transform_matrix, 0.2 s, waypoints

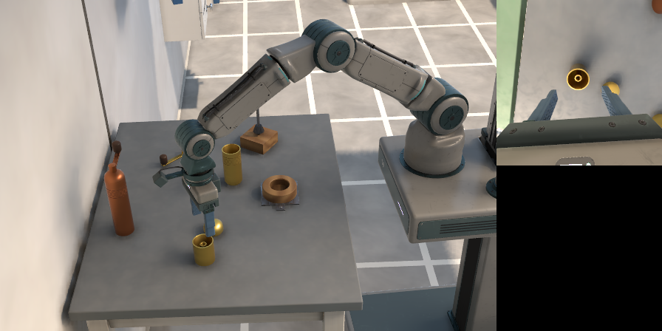R 657 203 119, 1 0 -100, 34 -94 0, 76. Base. Camera 596 1477 1175, -3 -81 -58, -100 8 -5
matrix: 0.940 0.342 0.007 0.657 0.342 -0.940 0.000 0.203 0.006 0.002 -1.000 0.119; gripper: 0.076
base: 0.000 0.000 0.000

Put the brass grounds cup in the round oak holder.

matrix: 0.940 0.342 0.006 0.657 0.342 -0.940 0.000 0.203 0.006 0.002 -1.000 0.069
base: 0.000 0.000 0.001
